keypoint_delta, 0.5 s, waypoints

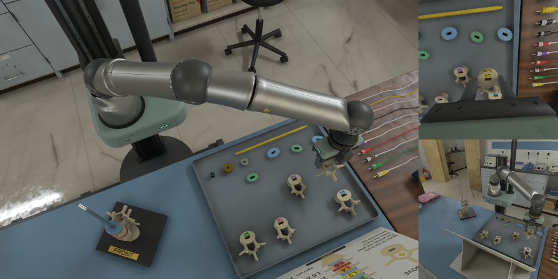R 281 806 363, 0 100 0, 93 0 36, 47. Base. Camera 904, -6 87 48, 100 7 0

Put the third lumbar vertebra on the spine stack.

R420450480507500539493500461 B500500500
